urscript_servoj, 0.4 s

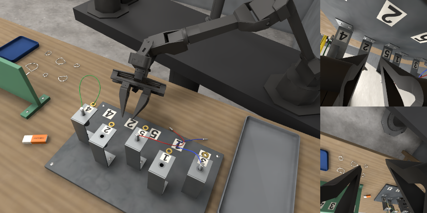R joints 37 -10 102 1 78 -9, 329 -262 1051, 11 11 -99, -72 69 -1, 46. L joints 51 44 68 -69 63 107, 567 119 933, 84 29 -46, -37 93 -9, 24. Camera 833 384 1408, -55 -34 -76, -59 80 6
servoj([0.6481, -0.1682, 1.7838, 0.0174, 1.3701, -0.1603]) # right
rq_move(78) # right
servoj([0.8844, 0.7628, 1.1828, -1.2118, 1.0978, 1.8694]) # left
rq_move(160) # left

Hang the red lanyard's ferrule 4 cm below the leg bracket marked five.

servoj([0.8064, 0.7004, 1.1024, -0.7846, 1.2888, 1.6968]) # left
